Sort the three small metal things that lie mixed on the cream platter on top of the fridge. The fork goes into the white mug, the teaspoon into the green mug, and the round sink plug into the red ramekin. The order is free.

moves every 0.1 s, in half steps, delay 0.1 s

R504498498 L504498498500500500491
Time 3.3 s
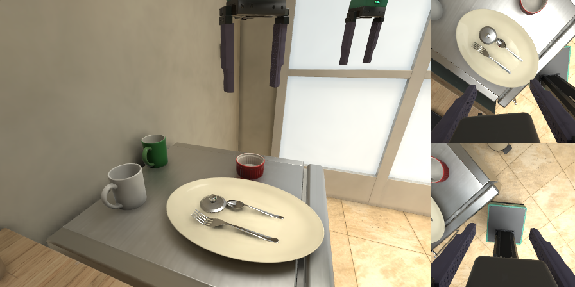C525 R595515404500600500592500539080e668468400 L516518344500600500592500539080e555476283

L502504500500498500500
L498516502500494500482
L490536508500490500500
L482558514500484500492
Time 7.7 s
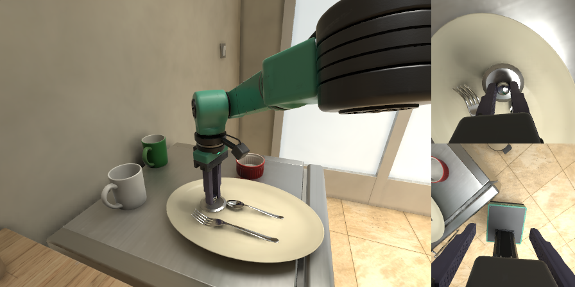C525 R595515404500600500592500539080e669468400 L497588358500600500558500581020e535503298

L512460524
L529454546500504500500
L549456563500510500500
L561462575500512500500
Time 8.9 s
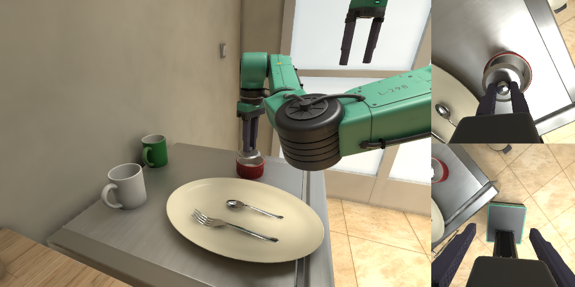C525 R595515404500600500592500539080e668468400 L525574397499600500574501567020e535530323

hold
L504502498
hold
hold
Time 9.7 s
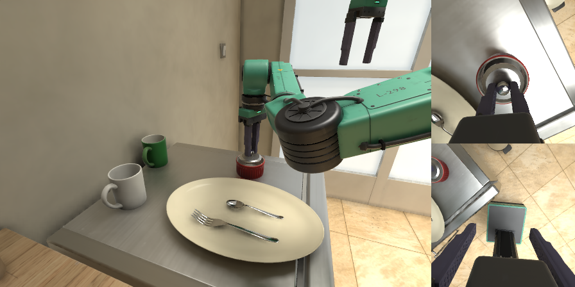C525 R595515404500600500592500539080e668468400 L526579397499600501576500566020e536532324

L504540498
L504532498
L502520498
L502510498
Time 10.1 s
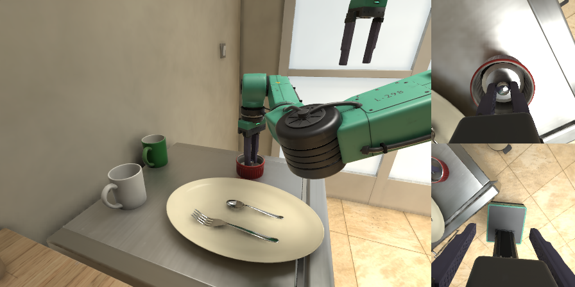C525 R595515404500600500592500539080e668468400 L526587397501600500576500566020e537534324

L502504498
L502500498
hold
hold
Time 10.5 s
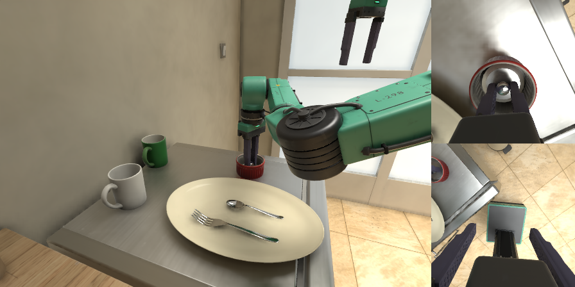C525 R595515404500600500592500539080e668468400 L526588397500600500576500565020e537535324

L502498498500500500510
L502498498500500500506
hold
hold
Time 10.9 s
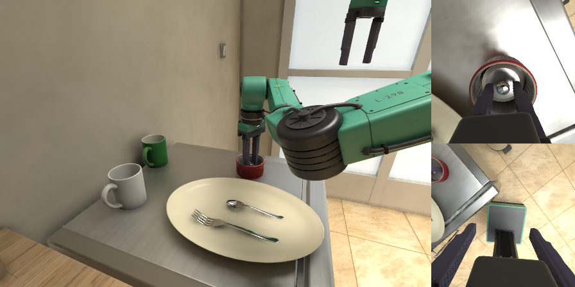C525 R595515404500600500592500539080e668468400 L526588397501600500576500565026e537535324

hold
hold
L504486500
L502472496
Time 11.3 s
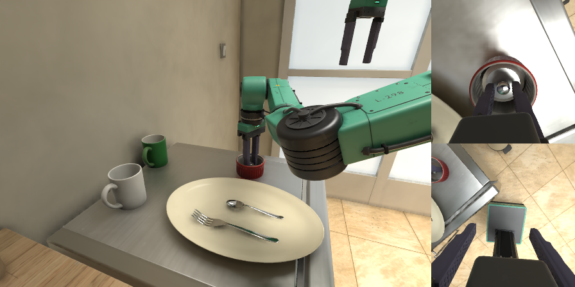C525 R595515404500600500592500539080e668468400 L526588397501600499576500566026e537535324

L500454480
L496442462500498500500
L489452432498492498500
L485468406498486494500
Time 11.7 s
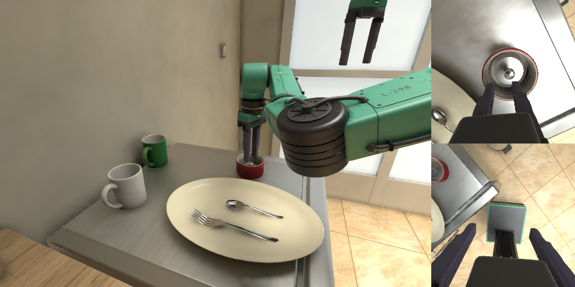C525 R595515404500600499592500539080e668468400 L525578392500600500575500566026e535531320

L483484392496478492500
L483494390494470490500
L485502396492464488500e517380434
L485508402492464488500
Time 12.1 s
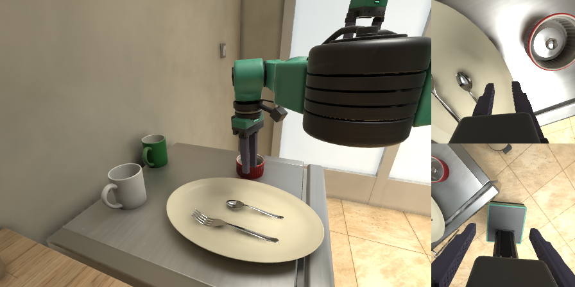C525 R595515404500600500592500539080e668468400 L521576369506600497561498579026e534511300

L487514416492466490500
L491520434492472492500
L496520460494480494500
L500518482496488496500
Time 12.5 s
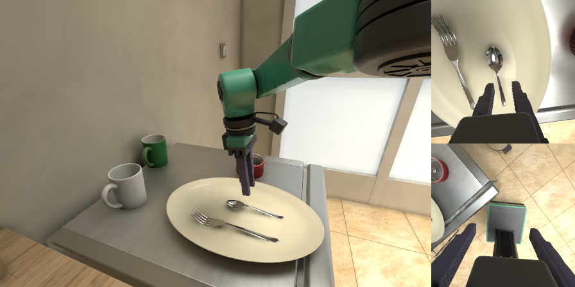C525 R595515404500600499592500539080e668468400 L518580353514599495541499591026e539494293

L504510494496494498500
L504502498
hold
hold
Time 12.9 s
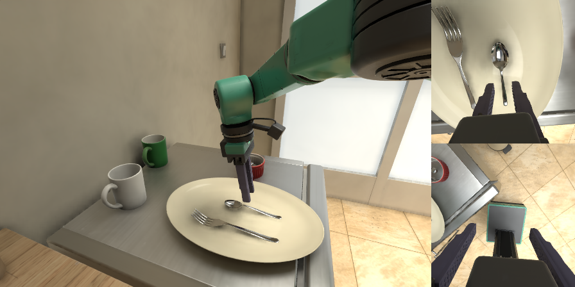C525 R595515404500600499592500539080e668468400 L518582352516598493538500593026e539495293

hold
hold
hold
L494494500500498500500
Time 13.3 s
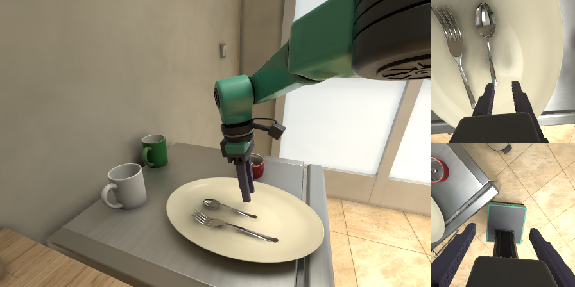C525 R595515404500600500592500539080e668468400 L518582352516598493538500593026e539495293

L482492502502496500500
L466494504502494500500
L454502503500492500500
L454518503500492500500
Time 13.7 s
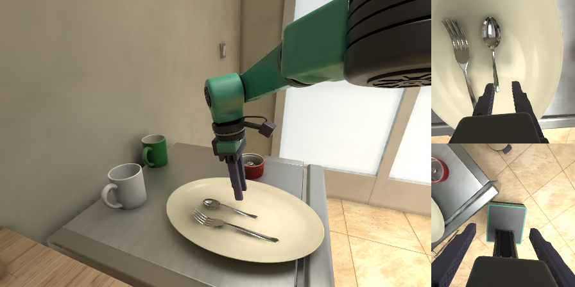C525 R595515404500600500592500539080e668468400 L511581353517598495533500594026e537499295

L460530502500494500500
L476536500
L492534500
L500524500
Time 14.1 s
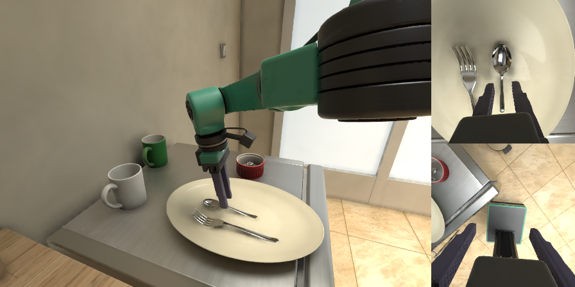C525 R595515404500600500592500539080e668468400 L505589353518598495531499595026e535506298

L502514498
R504498498 L502506498
hold
hold
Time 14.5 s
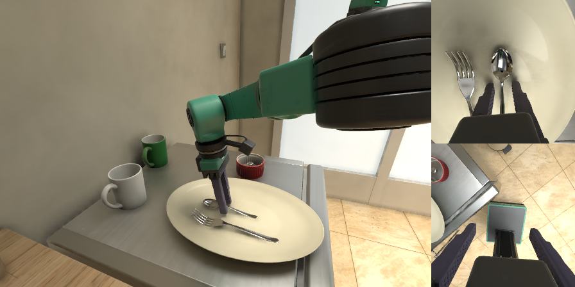C525 R595515404500600500592500539080e669468400 L505591353517598495531500595026e535507298

L504498500500500502474
hold
hold
L502498498
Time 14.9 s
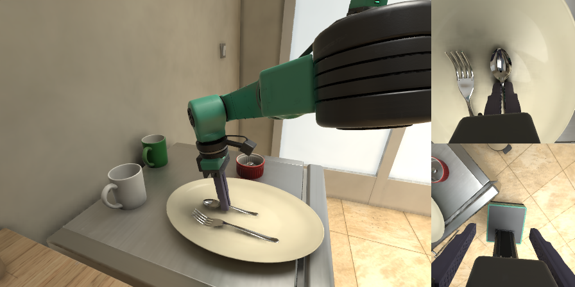C525 R595515404500600500592500539080e668468400 L505591353516599495531500595005e535507298

hold
hold
L502488500
L498476504
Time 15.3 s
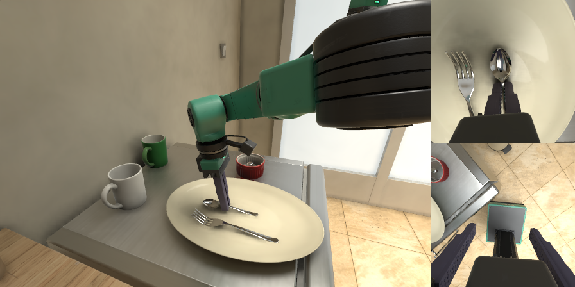C525 R595515404500600500592500539080e668468400 L505591353516599495531500595004e535507298

L486462516502500504500
L472452530506502508500
L459448544512504516500
L451448555516506524500
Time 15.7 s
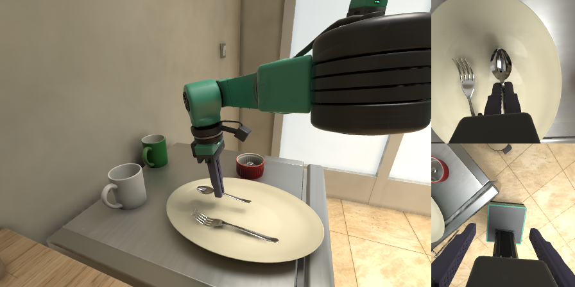C525 R595515404500600500592500539080e668468400 L500583358512599498532498595004e535508299

L445448561518506528500
L445450561518506530500
L443454561518506532500
L443454563518506534500
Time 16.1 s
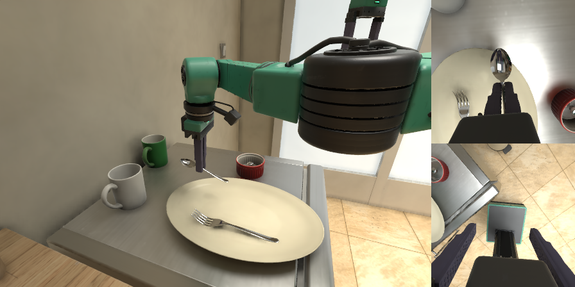C525 R595515404500600500592500539080e669468400 L488572371492599510537493593004e534513302

L443454565518506534500
L441456565518508534500
L441456565518508534500
L441456563516506534500
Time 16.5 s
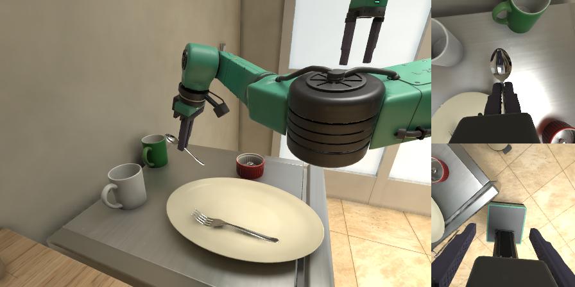C525 R595515404500600500592500539080e669468400 L474563385470593524544491589004e533520308

L443458563516506534500
L443458565516506536500
L441458567516504536500
L441460567516504536500
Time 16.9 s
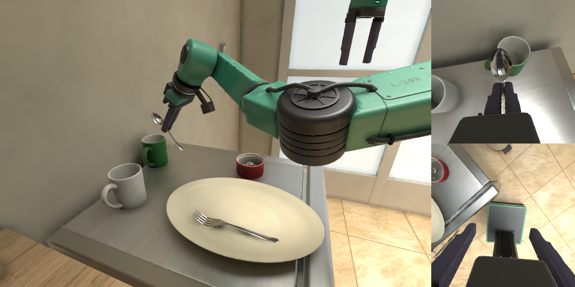C525 R595515404500600500592500539080e669468400 L461554399451580535550492586004e533525318

L441462565514504536500
L443464561514504536500
L453472553514504534500
L462482542512504532500
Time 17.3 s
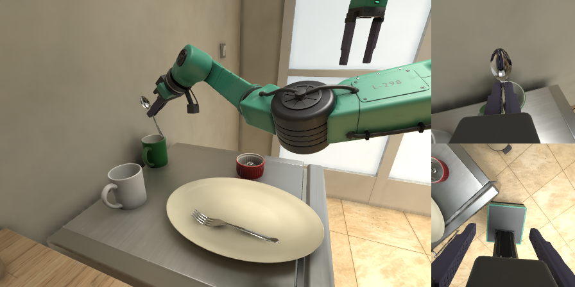C525 R595515404500600500592500539080e669468400 L447547414433559545554497584004e536527333

L478494526508502524500
L492504512506502514500
L498506502
hold
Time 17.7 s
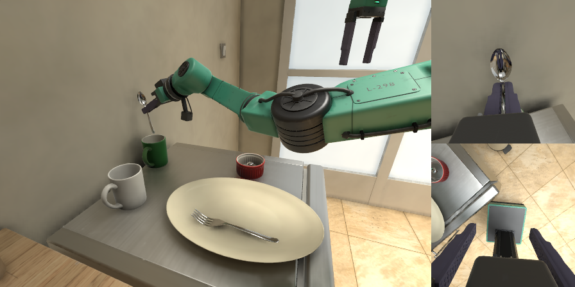C525 R595515404500600500592500539080e669468400 L443547418428549549555499583004e537529335

L504498498500500502500
hold
hold
L504508498
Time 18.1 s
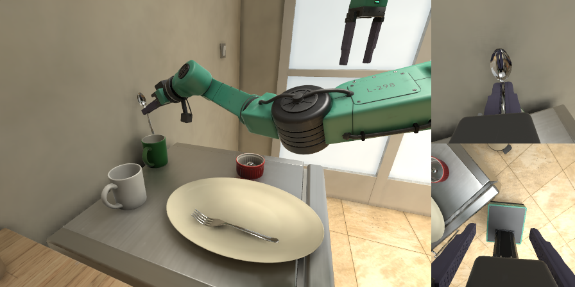C525 R595515404500600500592500539080e669468400 L443547418427548549555500583004e537530335

L506522496
L508544496
L508560496
L506566496
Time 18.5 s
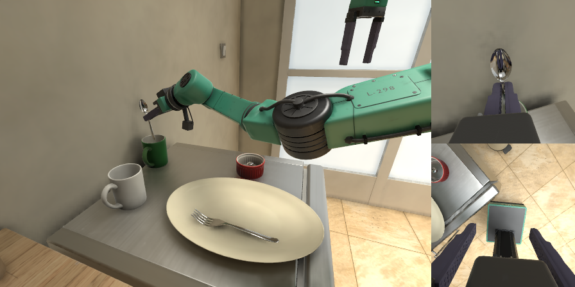C525 R595515404500600500592500539080e669468400 L444556417427548549555500583004e538533334

L506564498e510516510
L508554496e506514510
L508542496e508514510
L506528496e508510510
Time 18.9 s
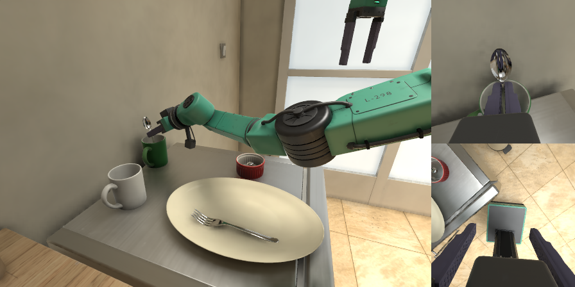C525 R595515404500600500592500539080e669468400 L444568417427548549555500583004e540536335

L506516496e502506510
hold
hold
L504496498500498500500
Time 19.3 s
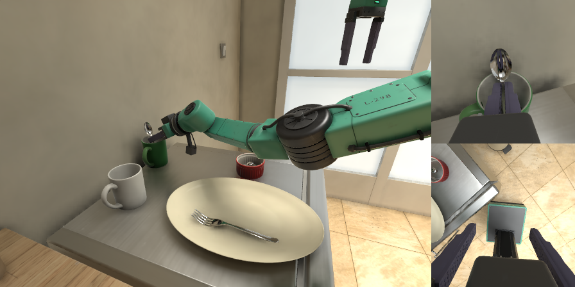C525 R595515404500600500592500539080e669468400 L445572417427548549555500583004e541538336

hold
L504496500500500500500
hold
L504496498
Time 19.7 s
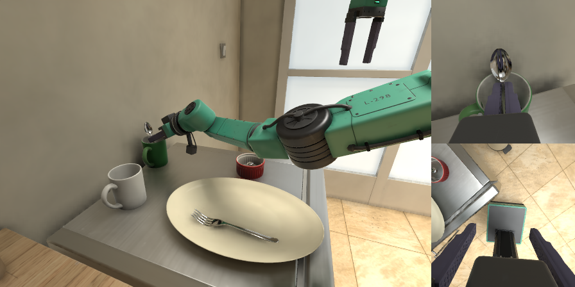C525 R595515404500600500592500539080e669468400 L445571417427548548555500584004e541538336

L504496496500500500510
L504496496500500500508
hold
hold
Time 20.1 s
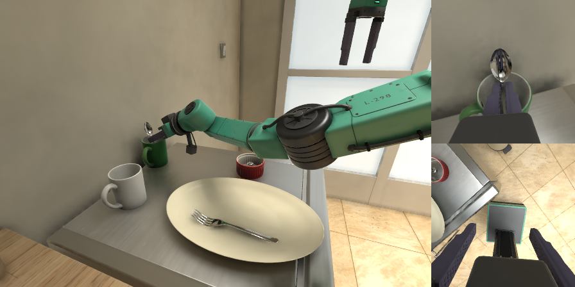C525 R595515404500600500592500539080e669468400 L445571417427549548555500584012e541537336

hold
hold
L510492494
L522484486
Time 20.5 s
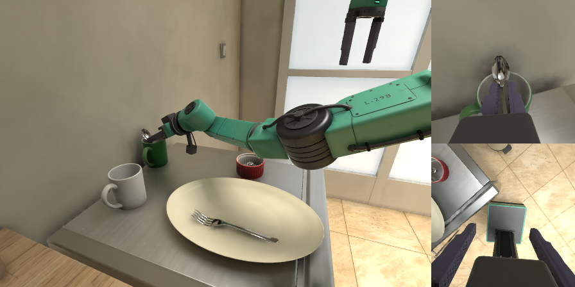C525 R595515404500600499592500539080e669468400 L445571417427549548555500583012e541538335

L538474468
L553468449500500498504
L565472431496498490500
L573482419492498482506e479432394
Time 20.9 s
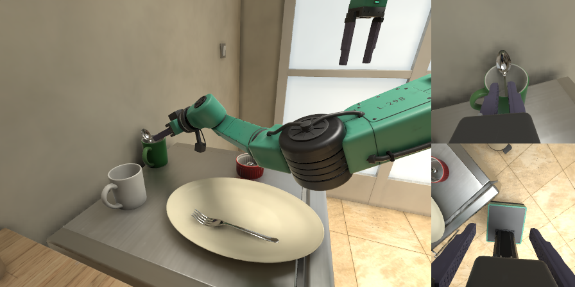C525 R595515404500600499592500539080e669468400 L453566409427550548555499584015e538537321

L575494413488498474500e481394402
L575504413484498468500
L577508413482498464500
L577512411482496464505
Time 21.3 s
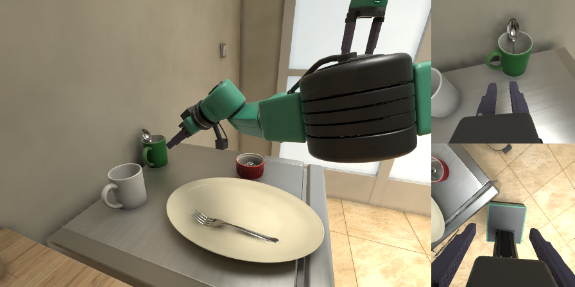C525 R595515404500600499592500539080e668468400 L469566391438567541553497585018e534515300

L573514405482494464500
L569514401482492464500
L567516401482492466500
L567518403482494466500
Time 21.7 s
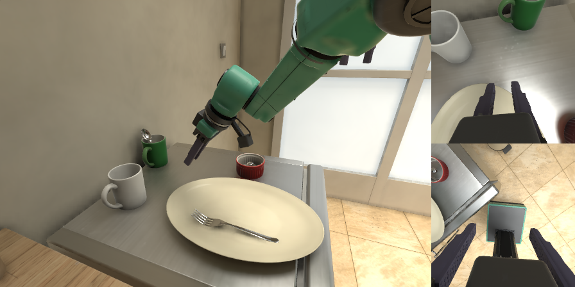C525 R595515404500600499592500539080e668468400 L484569372455585529548495587023e541485296

L567520405482494466500
L567522407482494466503
L567524409480494466500
L563526413480492468500
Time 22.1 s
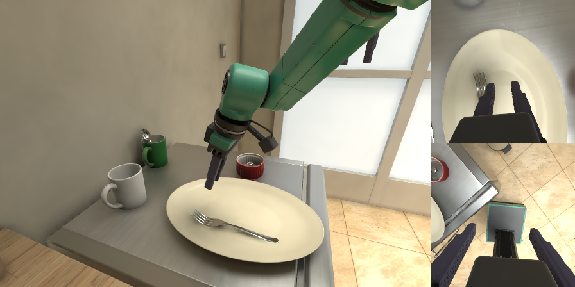C525 R595515404500600499592500539080e668468400 L498574352476596516543496590026e549475293

L553526427482492470500
L539524444484494472500
L524522466488496480500
L514518484492498488500
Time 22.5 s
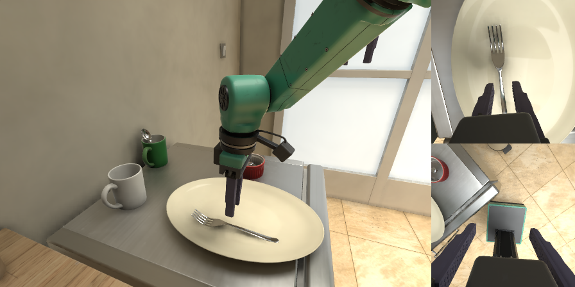C525 R595515404500600500592500539080e668468400 L508580338496600503538499592026e550475290

L506510492494498494500
hold
L502496500500500500500
hold
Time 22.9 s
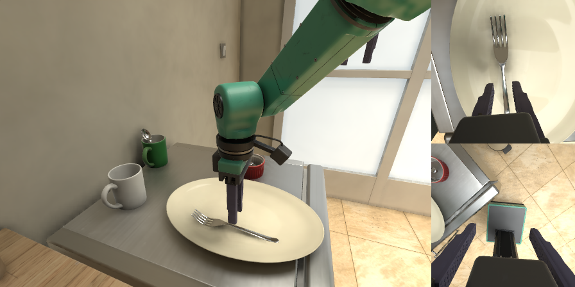C525 R595515404500600499592500539080e668468400 L509582336500600500537500593026e548477291

hold
L502512498
L502524500
L502534500
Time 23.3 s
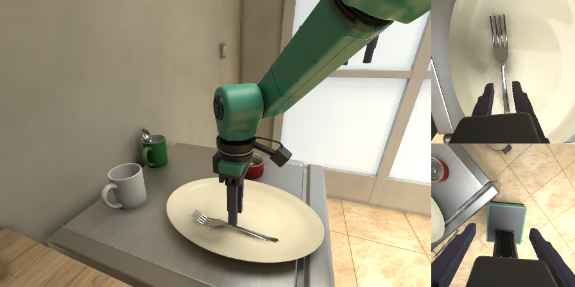C525 R595515404500600500592500539080e668468400 L509585337500600500538500593026e547479292

L502538500
L502530500
L502516498
L502506498
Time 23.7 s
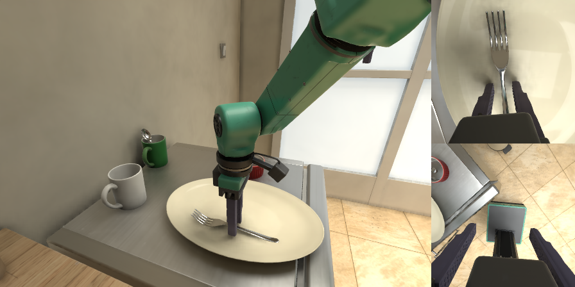C525 R595515404500600500592500539080e668468400 L509591337500600500538500593026e544481293

L502500500
hold
L502498500500500502473
hold
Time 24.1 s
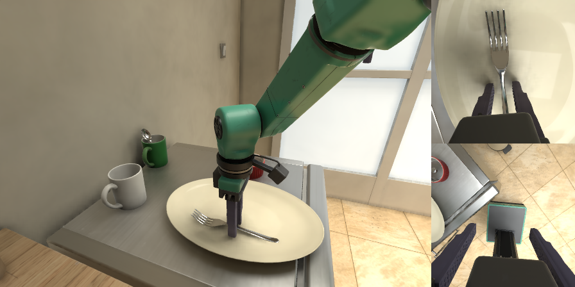C525 R595515404500600500592500539080e668468400 L509592337500600500538500593026e544482293

L504498498500500500500
hold
hold
hold
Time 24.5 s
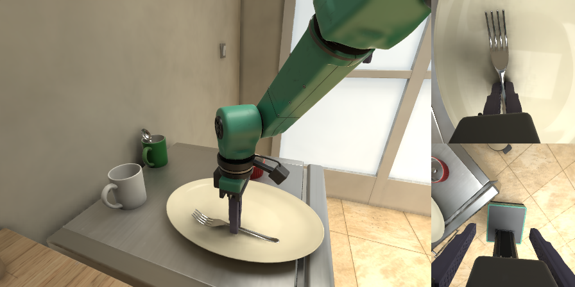C525 R595515404500600500592500539080e668468400 L509592337500600500538500593006e544482293

L500486500
L496474502
L480460508502500504500
L462450514504500510500
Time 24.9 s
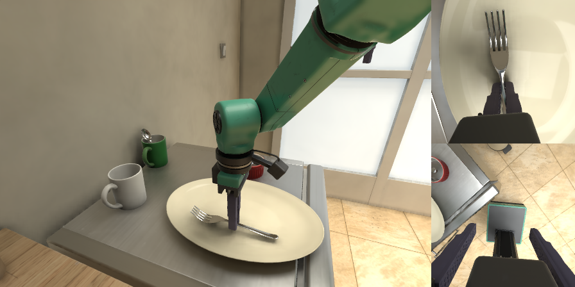C525 R595515404500600500592500539080e668468400 L508588337500600500538500593006e545481293

L442442523506498518500
L428440529508498526500
L422442533508498530500
L422444533510496532500
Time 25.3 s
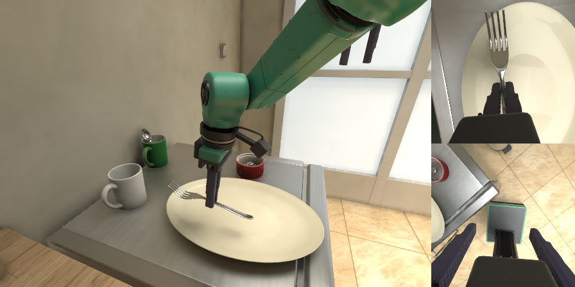C525 R595515404500600500592500539080e668468400 L494576343485599505537501593006e546479292

L422446533512496534500
L420448533512498534500
L418448531510498534500
L418450533512498534500
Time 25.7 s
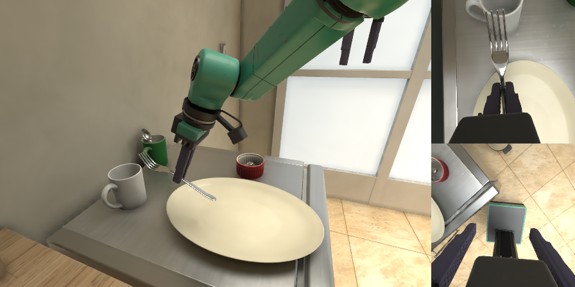C525 R595515404500600500592500539080e668468400 L476565350462592512534502594006e546478293

L420450533512498534500e488508516
L420450533512498534500e484514516
L418452533512498532500e478526514
L418454533512498532500
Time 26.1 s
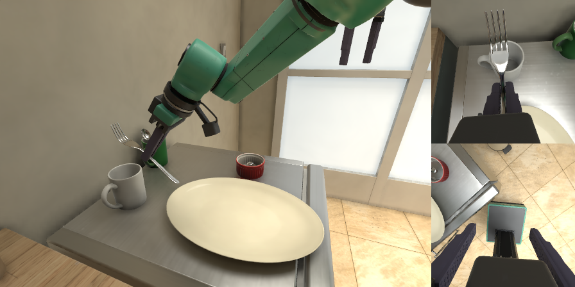C525 R595515404500600500592500539080e669468400 L456554358439577518531502595006e542482297

L418456533512498534500
L420458533512498534500
L430466529512498532500
L446478521512500528500
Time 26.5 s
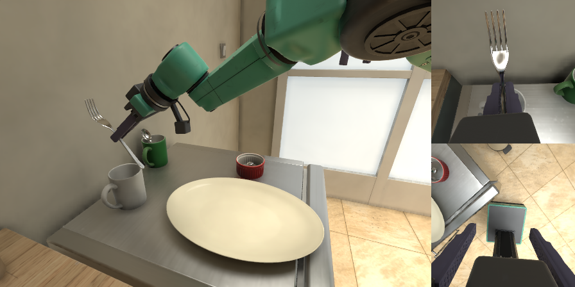C525 R595515404500600500592500539080e669468400 L440546365425562523530501595006e538490299

L466492510508500522500
L484504504506500514500
hold
hold
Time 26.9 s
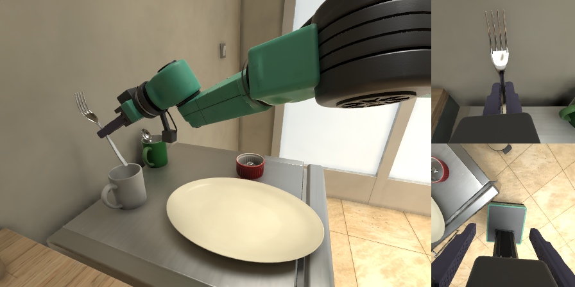C525 R595515404500600500592500539080e669468400 L433546367417550526529500596006e535502300

L506498498500500502500
hold
hold
hold
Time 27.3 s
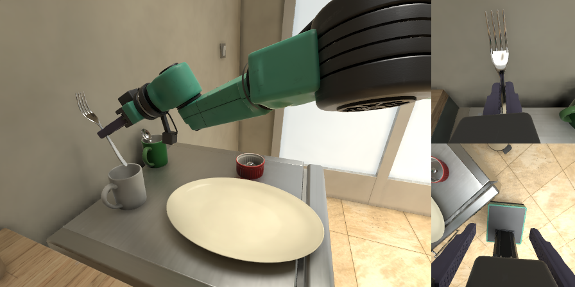C525 R595515404500600500592500539080e669468400 L433546367417549526529500596006e535503300

hold
L506496496
hold
L506496496
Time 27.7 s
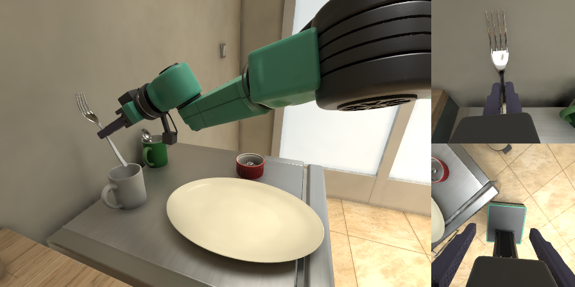C525 R595515404500600500592500539080e669468400 L433546367417549526530500596006e535503300

hold
hold
hold
L506506498
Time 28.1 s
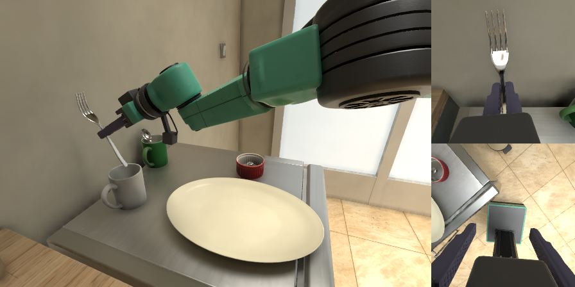C525 R595515404500600500592500539080e669468400 L433546367417549526530500596006e535502299

L508518498
L510536496
L510548494
L512554496500500500500
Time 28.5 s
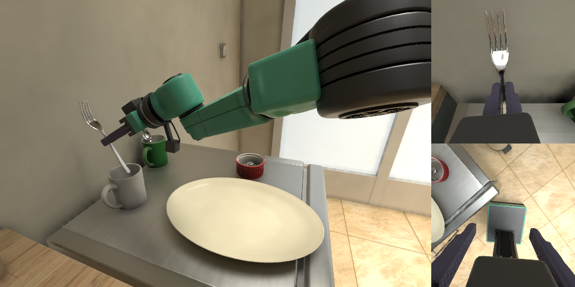C525 R595515404500600500592500539080e669468400 L435553367417549526529500596006e535506299

L512554496
L514554496
L514552496
L512544496
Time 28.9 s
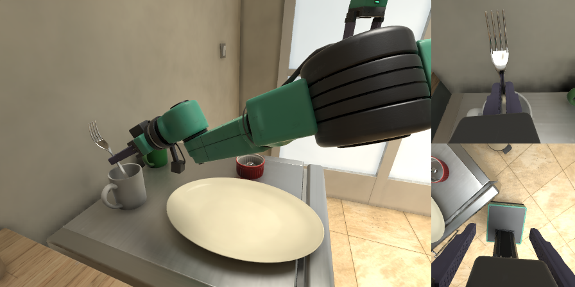C525 R595515404500600500592500539080e669468400 L436564366417549526529500596006e535511299

L510534496
L506520496500498500500
L506510498
L506502498
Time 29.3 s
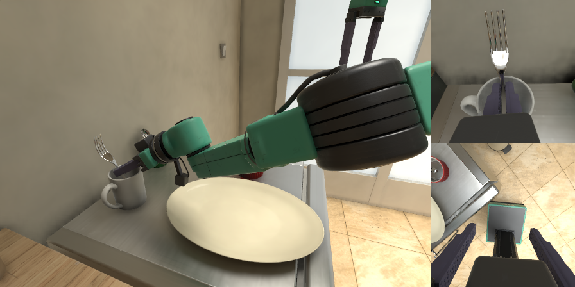C525 R595515404500600500592500539080e669468400 L437572366417549525529500596006e535518300

hold
hold
L502496498500500500510
hold
